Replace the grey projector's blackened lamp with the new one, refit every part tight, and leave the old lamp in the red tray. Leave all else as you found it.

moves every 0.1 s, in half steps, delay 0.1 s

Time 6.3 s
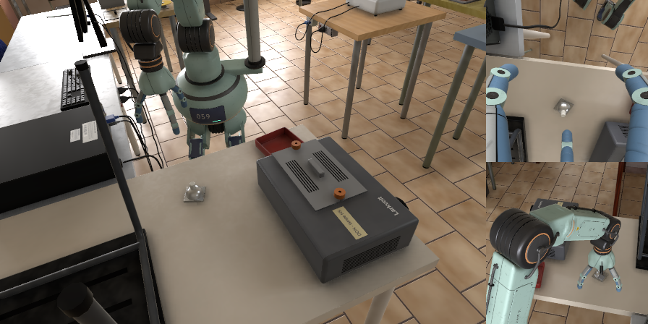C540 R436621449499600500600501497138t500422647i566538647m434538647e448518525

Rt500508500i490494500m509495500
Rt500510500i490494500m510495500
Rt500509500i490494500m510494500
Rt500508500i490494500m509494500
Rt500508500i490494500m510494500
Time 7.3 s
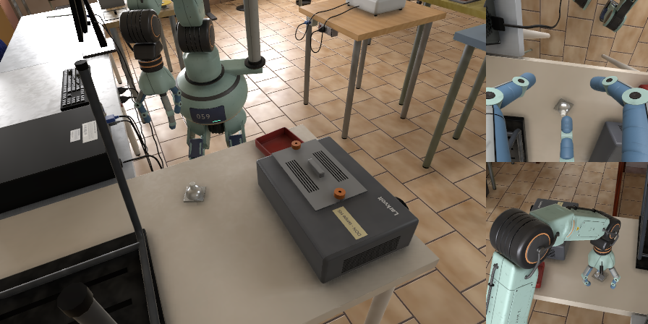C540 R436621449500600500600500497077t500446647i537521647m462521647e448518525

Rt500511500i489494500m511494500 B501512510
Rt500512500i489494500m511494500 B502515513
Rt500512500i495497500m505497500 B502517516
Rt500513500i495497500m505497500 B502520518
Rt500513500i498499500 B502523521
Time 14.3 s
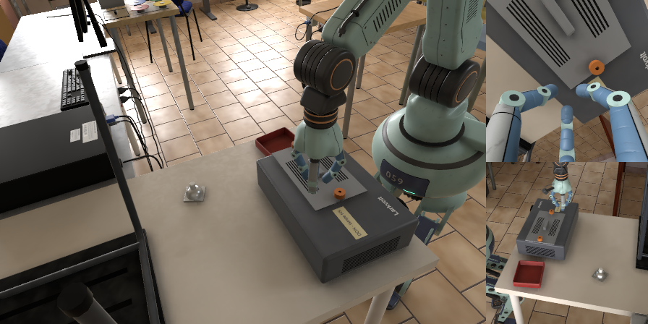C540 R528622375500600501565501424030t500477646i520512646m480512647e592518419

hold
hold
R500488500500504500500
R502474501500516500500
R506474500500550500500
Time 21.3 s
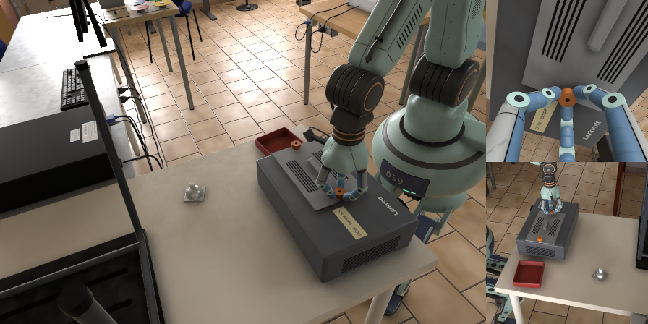C540 R543634378500600500597500523018t500483646i515509646m485508646e596516420

R501500503500568500500t500497500i502502500m497501500
R502500501500592500500t500497499i503502499m497501499
R500500500500608500500i502502500
R498500499501616498500t500499500
R500500500501618498500
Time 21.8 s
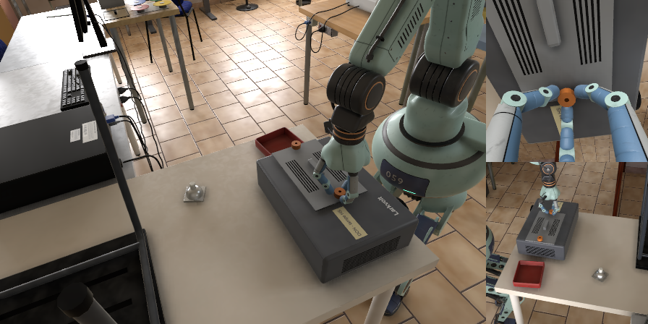C540 R543634378500600500590500456025t500479646i518510646m482510646e596516420

R500500500500616500500i501501500m498501500
R500500500500616500500t500499500
R500500500501616498500t500498501m499501501
R500500500501616498500m499501501
R500500500500616500500i501500500
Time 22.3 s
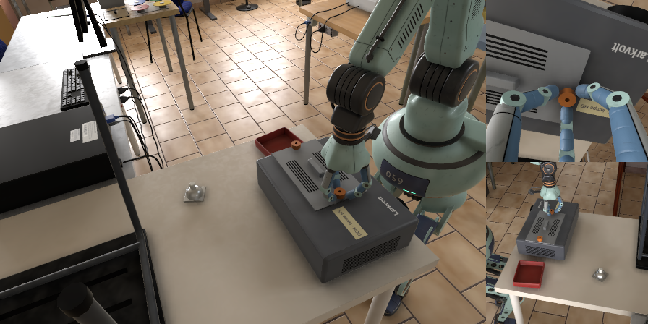C540 R543634378500600500500500400028t500478646i519511646m480511646e596516420

R500500500500616500500
R500500500498616499500
R500500500498618499500
R500500500500616500500
R500500500501614498500
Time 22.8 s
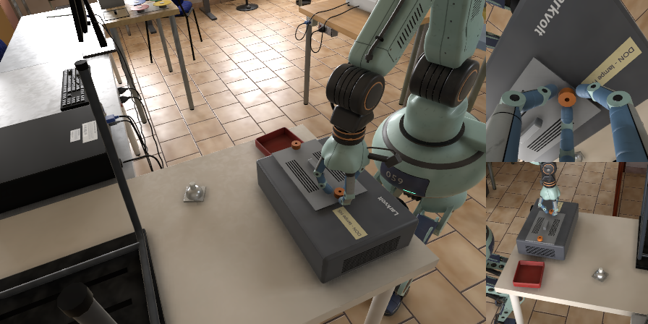C540 R543634378500600500410500456030t500477647i520511646m480512647e596516420

R500500500501616498500
R500500500500618500500
R500500500500616500500
R500500500500616500500
R500500500500616500500
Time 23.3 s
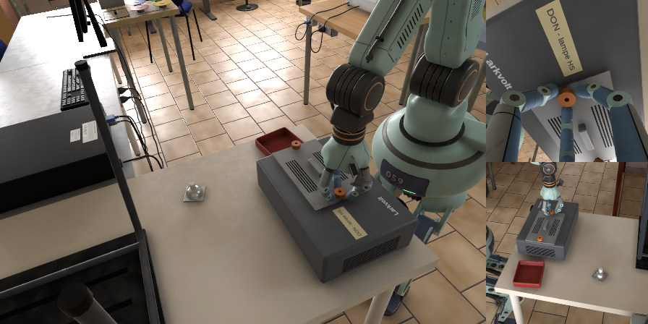C540 R543634378500600500420500560030t500477647i520511646m480512647e596516420

R500500500500616500500
R500500500500614500500
R500500500500608500500t500506500i496498500m505497500
R500500500500584500500
R500500500500560500500t500506500
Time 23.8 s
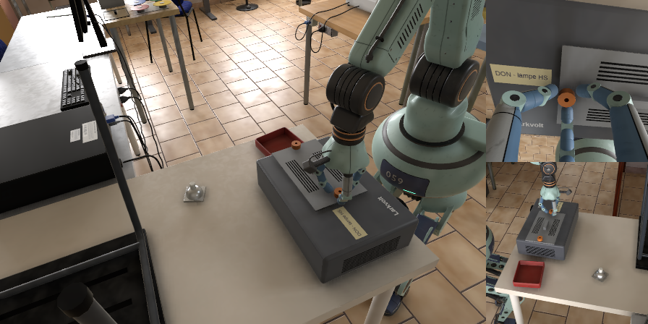C540 R543634378500600500516500599029t500478647i520511646m480511647e596516420

R500500500500532500500i496498500m505497499
R500500500500510500500t500501499i496498500m501499499
R500500500500496500500i496498500
R498500499500482500500t500508497i494497497m508495496
R498500499500452500500t500513495i489494493m514491493
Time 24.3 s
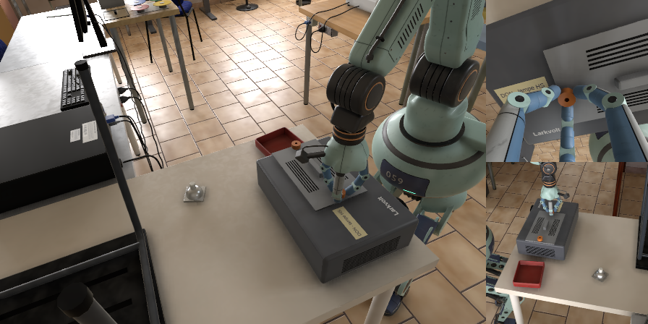C540 R543634378500600500542500591021t500481647i516509647m484510647e596516420

R500500500500424500500t500513494i488492492m516491492
R500500500500404500500t500512495i489491493
R500498500500390500500t500513494i488489492m517491491
R500498500500386500500t500514493i486488491m518489490
R500498500499386502500t500516492i484487490m520488488
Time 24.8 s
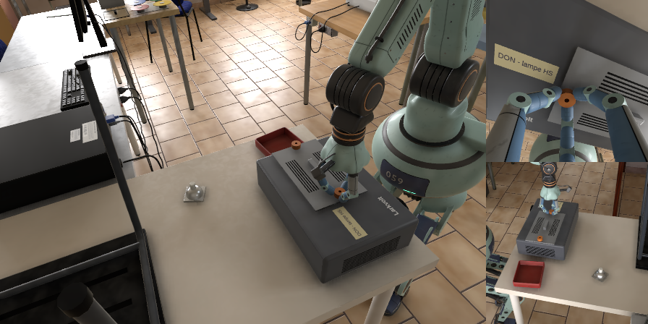C540 R543634378500600500468500595018t500483647i514510646m485509647e596516420

R500498500499382502500
R500498500500382500500
R500498500500384500500m519489489
R500498500500384500500
R500498500500382500500
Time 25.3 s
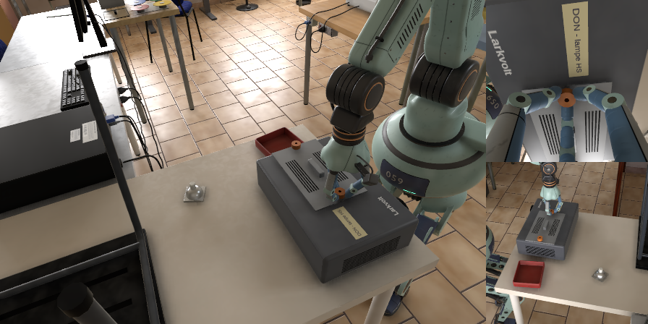C540 R543634378500600500401500515018t500483647i514509646m485509646e596516420

R500498500500382500500
R500498500499382502500
R500498500499386502500
R500498500500384500500
R500498500500384500500i485487489
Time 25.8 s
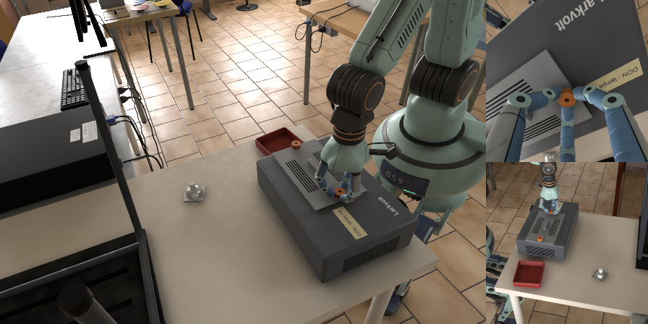C540 R543634378500600500443500418018t500483647i514509646m485509646e596516420

R500498500499384502500
R500498500499384502500
R500498500500384500500
R500498500500384500500
R500498500499382502500
